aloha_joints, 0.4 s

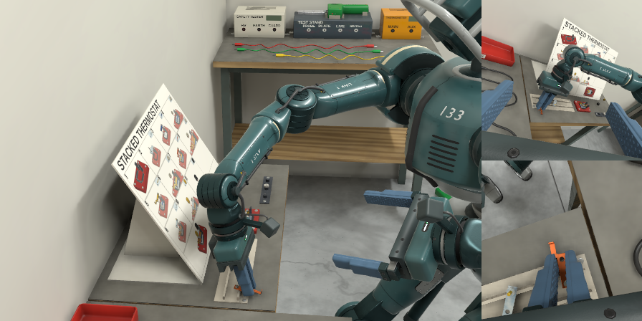R joints 91 -10 -108 39 -60 82 -108, 523 77 20, -21 15 -97, 46 89 3, 10. L joints 22 36 33 122 -83 91 2, 414 292 269, 60 -77 -23, -67 -64 37, 110. Torso joints 295. Base. Camera 757 943 754, -22 -86 -46, -96 26 -2
[0.378, 0.630, 0.567, 2.131, -1.446, 1.580, 0.032, 1.00, 1.593, -0.171, -1.888, 0.683, -1.043, 1.432, -1.883, 0.10, 0.295, 0.000, 0.000, 0.000]

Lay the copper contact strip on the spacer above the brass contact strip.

[0.378, 0.630, 0.567, 2.131, -1.446, 1.579, 0.033, 1.00, 1.654, -0.066, -1.863, 0.842, -1.022, 1.412, -1.755, 0.08, 0.295, 0.000, 0.000, 0.000]
